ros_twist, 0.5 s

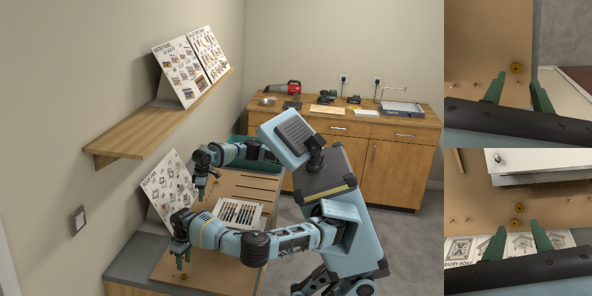R 612 -122 142, 0 1 -100, -3 100 1, 43. L 609 306 97, 0 2 -100, 39 92 1, 43. Base. Camera 330 1455 1141, 11 -90 -42, -99 -12 2

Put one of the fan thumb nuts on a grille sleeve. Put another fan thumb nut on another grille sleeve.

right_twist: {linear: {x: 0.077, y: -0.042, z: -0.083}, angular: {x: 0.00, y: 0.01, z: -0.78}}
right_gripper: {position: 0.043}
left_twist: {linear: {x: 0.003, y: -0.001, z: -0.002}, angular: {x: 0.00, y: 0.00, z: 0.00}}
left_gripper: {position: 0.043}
cmd_vel: {linear: {x: 0.000, y: 0.000}, angular: {z: 0.000}}
